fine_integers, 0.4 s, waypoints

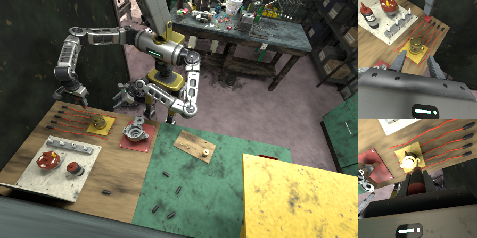R 546 -196 236, 1 0 -100, 19 -98 0, 29. L 443 -59 217, 53 -58 -61, -74 -67 0, 56. Base. Camera 835 490 996, -52 -19 -83, -47 88 9
54591,-19646,23634,31228,3015,92,2922,44251,-5946,21714,23235,-10283,11427,5553,0,0,0

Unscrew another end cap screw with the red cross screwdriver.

54561,-19770,23336,27519,15095,31,1923,44309,-5947,21665,23240,-10280,11416,5553,0,2,-3
